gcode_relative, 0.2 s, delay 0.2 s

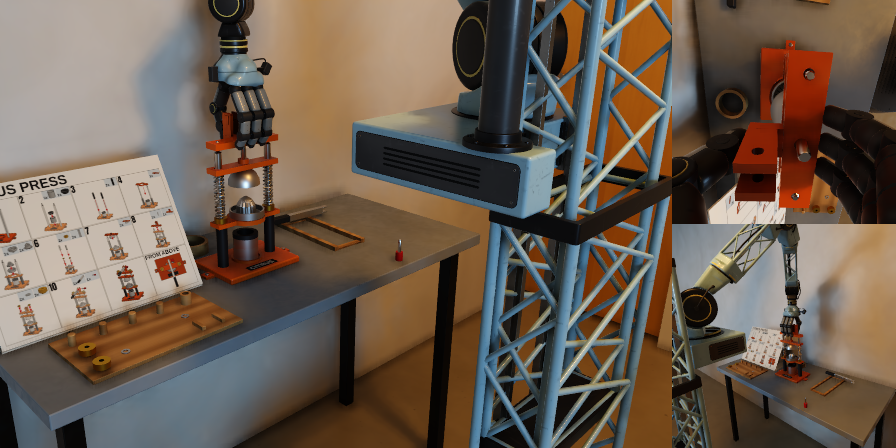R 675 69 306, -3 1 -100, -100 -1 3, 65, tips 0 -45 176, 30 43 178, 0 43 178, -30 43 178. Base. Camera -520 963 629, 66 -67 -34, -71 -71 1

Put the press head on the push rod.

G91 G1 X0.3 Y-0.3 Z-1.0 A0.0 B0.0 C0.0 S51.1
M100 (thumb) 0.0 -15.7 2.2
M100 (index) 0.0 6.7 0.9
M100 (middle) 0.0 7.7 1.0
M100 (ring) 0.0 6.7 1.0
